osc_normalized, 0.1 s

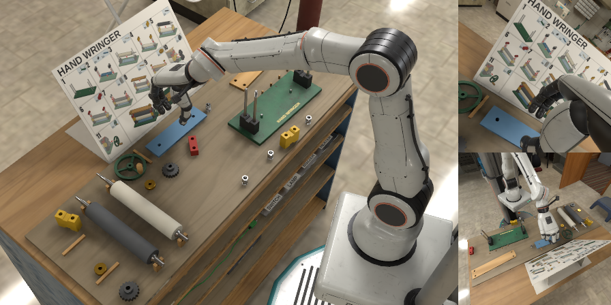R 680 -142 101, 0 0 -100, 93 -37 0, 49, tips 22 31 176, 33 102 178, 9 102 178, -14 57 94, -30 55 85. Camera 212 754 1172, 20 -59 -78, -94 -33 1

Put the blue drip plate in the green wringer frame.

[0.005, 0.011, -0.055, 0.000, 0.000, 0.000, 0.27, 0.000, 0.000, 0.000, 0.000, 0.000, 0.000, 0.000, 0.000, 0.000, 0.000, 0.000, 0.000, 0.000, 0.000, 0.000]
